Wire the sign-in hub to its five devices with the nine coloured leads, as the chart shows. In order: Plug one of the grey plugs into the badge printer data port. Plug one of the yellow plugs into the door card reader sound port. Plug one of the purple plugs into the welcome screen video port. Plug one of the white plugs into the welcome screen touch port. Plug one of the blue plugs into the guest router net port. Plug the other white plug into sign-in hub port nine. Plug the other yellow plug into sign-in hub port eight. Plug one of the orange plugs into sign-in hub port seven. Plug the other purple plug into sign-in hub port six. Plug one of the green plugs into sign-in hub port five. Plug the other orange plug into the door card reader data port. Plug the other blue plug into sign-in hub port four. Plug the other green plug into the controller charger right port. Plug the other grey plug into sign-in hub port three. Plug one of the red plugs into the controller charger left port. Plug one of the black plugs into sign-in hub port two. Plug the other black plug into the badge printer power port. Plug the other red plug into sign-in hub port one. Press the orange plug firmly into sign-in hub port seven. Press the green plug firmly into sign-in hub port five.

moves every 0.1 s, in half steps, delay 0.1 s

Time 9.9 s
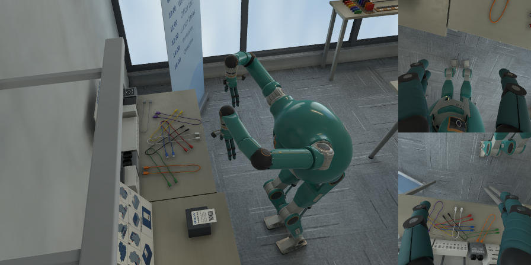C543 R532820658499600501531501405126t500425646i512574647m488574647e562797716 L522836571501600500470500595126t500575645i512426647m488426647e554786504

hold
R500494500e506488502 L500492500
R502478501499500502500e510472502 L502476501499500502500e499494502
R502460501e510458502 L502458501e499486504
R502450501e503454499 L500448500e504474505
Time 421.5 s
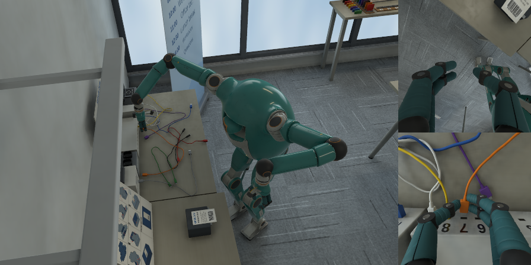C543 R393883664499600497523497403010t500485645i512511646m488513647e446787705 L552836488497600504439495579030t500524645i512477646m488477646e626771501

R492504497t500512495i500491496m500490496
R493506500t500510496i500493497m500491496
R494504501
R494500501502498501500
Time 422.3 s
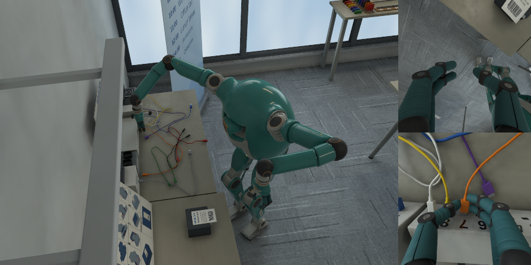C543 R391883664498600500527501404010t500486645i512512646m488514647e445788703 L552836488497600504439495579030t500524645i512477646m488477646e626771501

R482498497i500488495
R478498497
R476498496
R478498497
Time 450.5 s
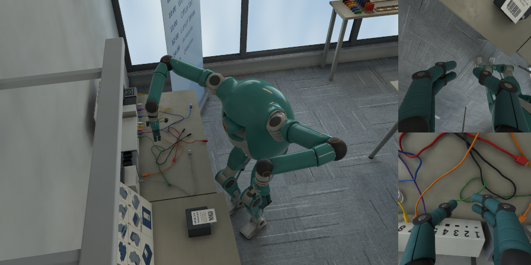C543 R419871631496600499529500404026t500477645i512521647m488521647e441787700 L551836488496600504439494579030t500524645i512477646m488477646e625771502

B513472501
B513471501
B511474501
B509480501
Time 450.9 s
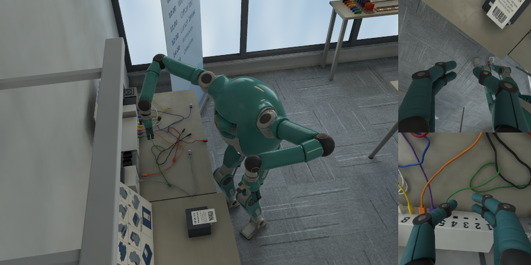C543 R407872637497600499529500404026t500477645i512521647m488521647e430787705 L539836494497600504439495579030t500524645i512477646m488477646e614771508

B506488501
hold
hold
hold
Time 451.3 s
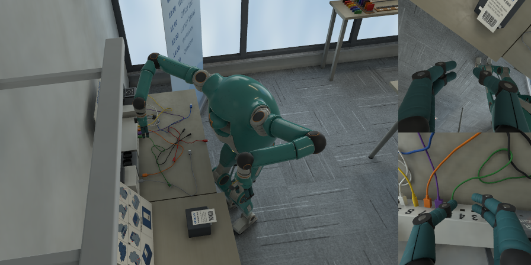C543 R401872640497600498529499404026t500477645i512521647m488521647e424787708 L533836497497600504438495579030t500524645i512477646m488477646e608771511

hold
hold
hold
hold
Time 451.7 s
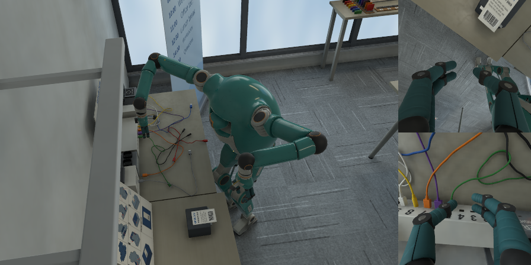C543 R402871640497600499529500404026t500477645i512521647m488521647e424787708 L534836497497600504438495579030t500524645i512477646m488477646e609771511

R503492471500502500500
R505486440500504500500
R505488416500506500500
R507492402500508500500
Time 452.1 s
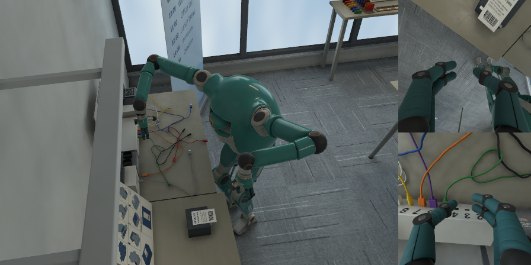C543 R402870633497600498528499404026t500477645i512521647m488521647e422789704 L534836497497600504438495579030t500524645i512477646m488477646e609771511

R507494395498508499500
R508498394498510499500
R509502396500510500500e480520406
R510504395499510502500e487516403
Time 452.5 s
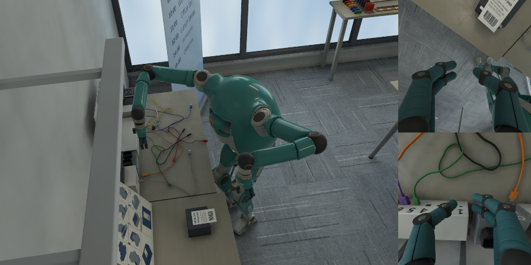C543 R404868611498600498521499402026t500477645i512521647m488521647e414795686 L534836497497600504438495579030t500524645i512477646m488477646e609771511

R509512396497510501500e494522403
R508522401498510499500e500528405
R506530414498508499500
R506536431499506502500
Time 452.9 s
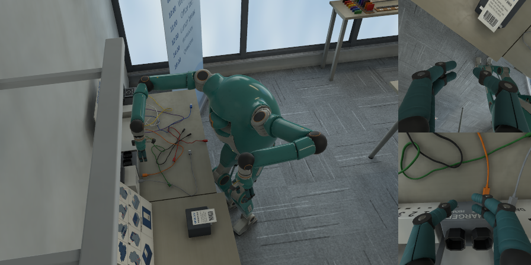C543 R406871589499600498514498401026t500477645i512521647m488521647e413800664 L534836497497600504438495579030t500524645i512477646m488477646e609771511

R503534453499504502500
R502526472
R502514487
hold
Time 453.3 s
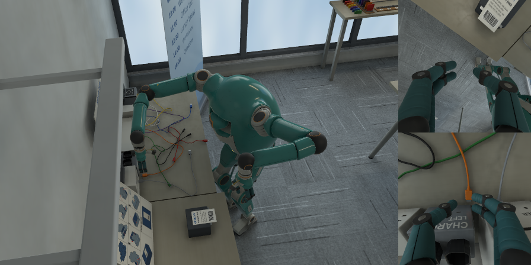C543 R406878577498600498511498401026t500477645i512521647m488521647e414805652 L534836497497600504438495579030t500524645i512477646m488477646e609771511

hold
hold
hold
R504528498500502500500t500502499i500498499m500498499
R508554496500504500500t500506499i500496499m500496499
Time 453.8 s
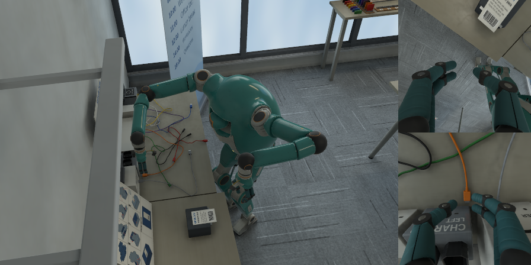C543 R407878577498600497511498401026t500477645i512521647m488521647e414806652 L534836497497600504438495579030t500524645i512477646m488477646e609771511

R507558497t500502500i500499500m500499500
R501542498t500504499i500497499m500497499
R500522500t500498501i500502501m500501501
hold
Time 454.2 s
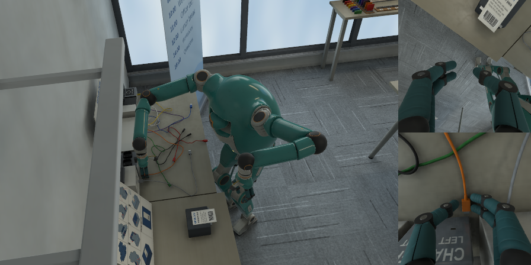C543 R408889576498600497509498400020t500481645i512518646m488519646e416812650 L534836497497600504438495579030t500524645i512477646m488477646e609771511

R502506501t500496501m500502501
Rt500496501i500503501m500503501
R502506501500500500500t500496501
Rt500496501i500504501m500504501
hold
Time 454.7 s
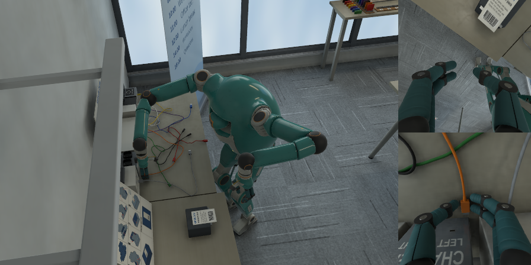C543 R408889576498600497509497400021t500481645i512518646m488518646e416812650 L534836497497600504438495579030t500524645i512477646m488477646e609771511

Rt500496502i500504502
R501504503t500501501i500499501m500498501
Rt500503501i500497501m500496501
R501504503t500505500i500495500m500495500
Rt500506500i500494500m500494500
Rt500506500i500494500m500494500
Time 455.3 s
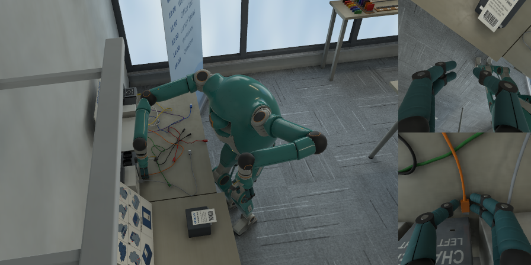C543 R408889576498600497509497400018t500482646i512517647m488517647e416812650 L534836497497600504438495579030t500524645i512477646m488477646e609771511

Rt500501500i500495500m500499500
Rt500499500i500494500m500499499
Rt500499499i500494500
Ri500497500
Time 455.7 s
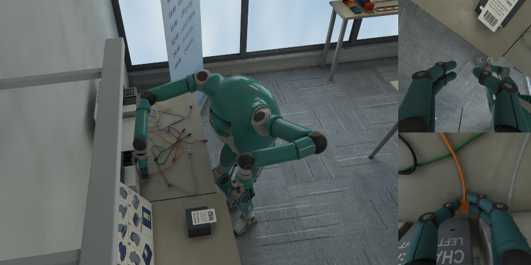C543 R408889576498600497509497400012t500484646i512511647m488516647e415812650 L534836497497600504438495579030t500524645i512477646m488477646e609771511

Rt500506499i500498499m500496499
Rt500510497i500496498m500493498
Rt500512496i500494497m500491497
Ri500493497
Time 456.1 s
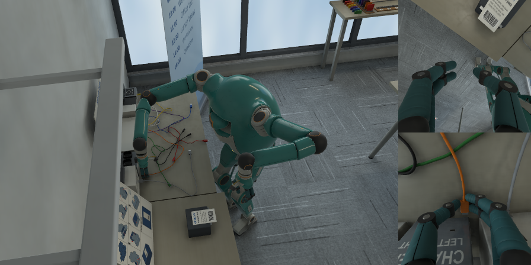C543 R408889576498600497509497400010t500485646i512510647m488515647e416812650 L534836497497600504438495579030t500524645i512477646m488477646e609771511

R500504500
R500502500
R500492500
R500478500
R500460500e495472504
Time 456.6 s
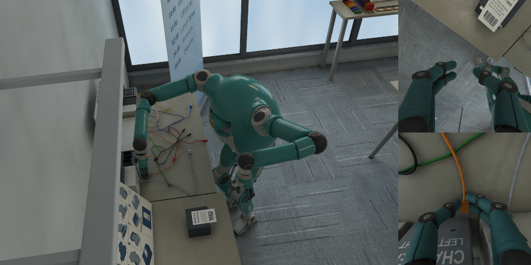C543 R408888576498600497509497400009t500486645i512509647m488515647e415812650 L534836497497600504438495579030t500524645i512477646m488477646e609771511

R500454500
R500460500
R500472500
R498484499
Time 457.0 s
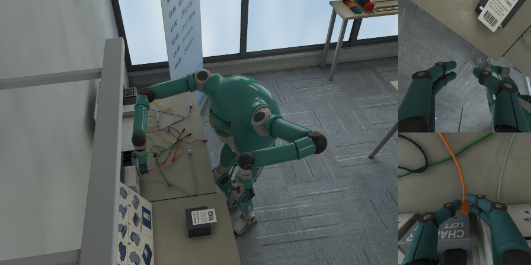C543 R408880576498600497509497400009t500486645i512509647m488515647e415806651 L534836497497600504438495579030t500524645i512477646m488477646e609771511

R500494500
hold
hold
hold
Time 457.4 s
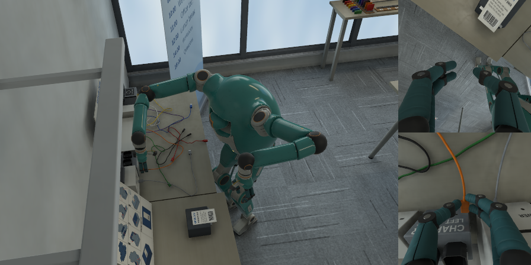C543 R408878576498600497509497400009t500486645i512509647m488515647e414805652 L534836497497600504438495579030t500524645i512477646m488477646e609771511

R508476513500508507500
R519450528498516513500
R526430543499520519500
R528424554500524522500
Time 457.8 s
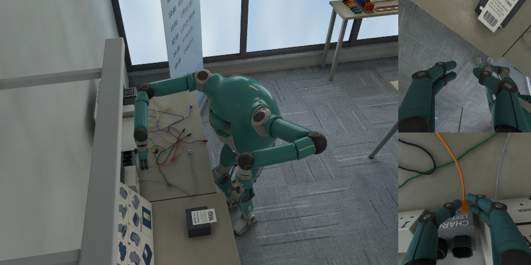C543 R410872579493600497503497400009t500486645i512509647m488515647e413802655 L534836497497600504439495579030t500524645i512477646m488477646e609771511

R524426563501528520500e497446547
R519430571502532518500
R513438580504538515500
R507444585505542513500
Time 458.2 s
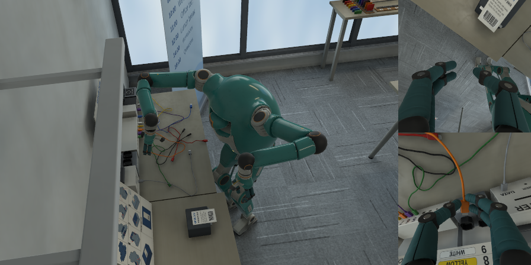C543 R415856593478597500483496402009t500486645i512509647m488515647e413791666 L534836497497600504438495579030t500524645i512477646m488477646e609771511

R501452590506542512500
R498456594508542510500
R495462594508542510500
R492466596508542510500
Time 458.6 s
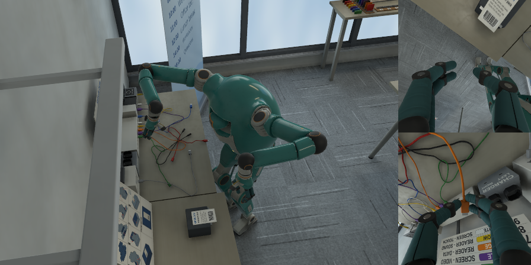C543 R416845613471595511454496411009t500486645i512509647m488515647e414784679 L534836497497600504438495579030t500524645i512477646m488477646e609771511

R489470597507540507500
R488472599505536503500
R485478599504532501500
R482482600504530501500
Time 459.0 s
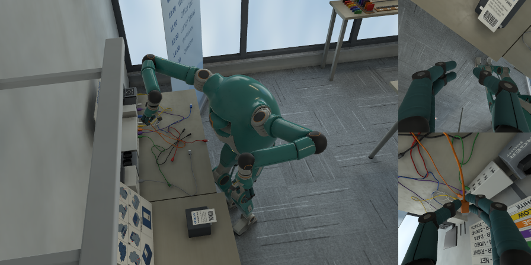C543 R413839634471593524430496429009t500486645i512509647m488515647e419779695 L534836497497600504438495579030t500524645i512477646m488477646e609771511

R482484600503530502500
R480486598503528502500
R479488600504528501500
R481488601503528499500
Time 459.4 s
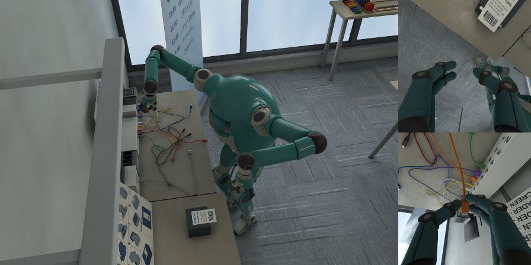C543 R409835657476592531416496446009t500486645i512509647m488515647e430776713 L534836497497600504438495579030t500524645i512477646m488477646e609771511

R481490601502524501500
R481492601500518500500e570490561
R484492601500510500500e572496557
R484492601498504499500e575492550
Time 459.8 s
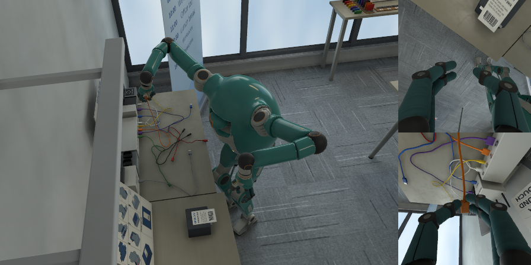C543 R405833679482592536407497462009t500486645i512509647m488515647e445772727 L534836497497600504438495579030t500524645i512477646m488477646e609771511

R484494601e574492544
R484498601498500499500e571492535
R482498600e565494528
R483498602498500499500e559496524
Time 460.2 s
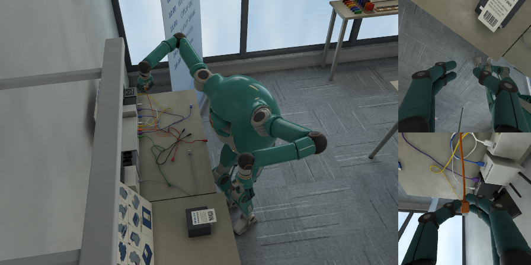C543 R401832702484592535407497464009t500486645i512509647m488515647e461771737 L534836497497600504438495579030t500524645i512477646m488477646e609771511

R484500601497498501500e554498520
R485502602497494501500e550500515
R485506602497486498500e544502514
R485510602495480497500e540506513
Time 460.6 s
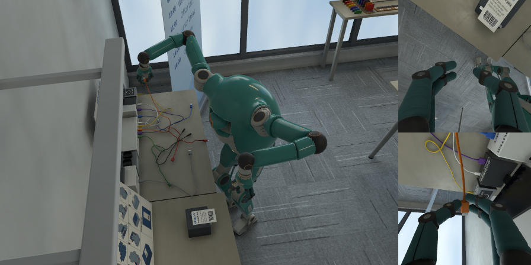C543 R398832724483593533408497462009t500486645i512509647m488515647e473770741 L534836497497600504438495579030t500524645i512477646m488477646e609771511

R485514602492474497500e535510512
R489526597492468497500e526518511
R495548581491458496500
R501572562488448492500
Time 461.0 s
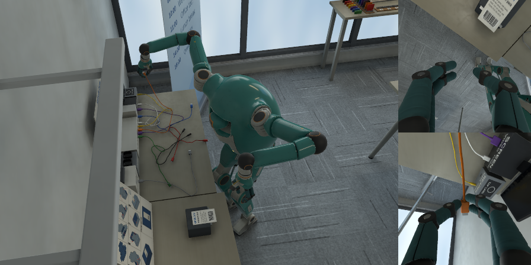C543 R395836747480595525416497446009t500486645i512509647m488515647e480773744 L534836497497600504438495579030t500524645i512477646m488477646e609771511

R508588530486434488500e496510502
R513596502486422485500e479492492
R511598484487418484500e456490486
R504596476490420483500e437502485
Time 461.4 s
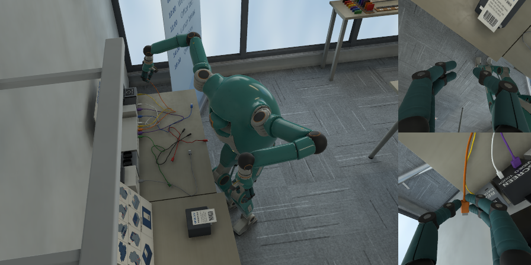C543 R396854754480598507450496413009t500486645i512509647m488515647e479775744 L534836497497600504438495579030t500524645i512477646m488477646e609771511

R487594469493428485500e420516481
R472588463495438487500e411528474
R458568466497454491500e409528466
R452544474498472496500e416510456
